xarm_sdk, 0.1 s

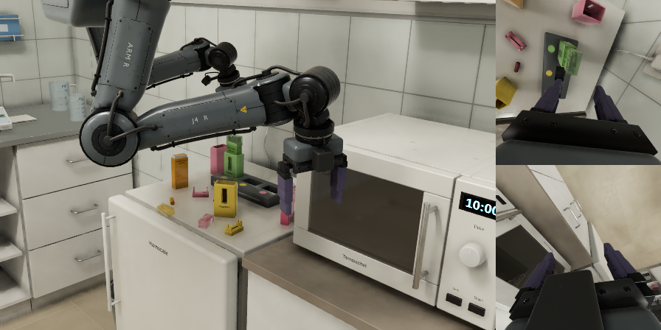R 252 -389 253, 10 7 -99, -98 16 -9, 94. L 507 303 232, 32 4 -95, 91 27 32, 62. Base. Camera -319 -1089 615, 50 81 -31, 85 -52 2
right.set_servo_cartesian([251.9, -388.7, 253.0, -175.0, 5.1, -98.5])
right.set_gripper_position(850)
left.set_servo_cartesian([506.8, 302.7, 231.7, 161.2, 3.1, 105.7])
left.set_gripper_position(560)
base.move(0.0, 0.0, 0.0)

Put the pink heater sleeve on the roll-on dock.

right.set_servo_cartesian([251.8, -388.9, 253.0, -175.1, 5.0, -98.5])
left.set_servo_cartesian([507.1, 337.7, 228.3, 160.8, -5.2, 84.7])
base.move(-0.1, -0.2, 0.0)
